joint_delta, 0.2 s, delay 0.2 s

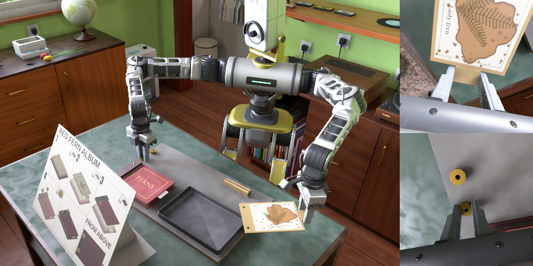R joints 101 74 -106 102 -88 84 -129, 412 -386 870, 0 0 -100, 39 92 0, 19. L joints 106 18 -124 46 -58 82 -50, 603 211 926, 0 0 -100, -95 -33 0, 39. Torso joints 341. Base. Camera 1417 113 1718, -80 -22 -56, -27 96 1

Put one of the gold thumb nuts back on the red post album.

R512499512498508522499497 L500500500501500500500492 B500500500
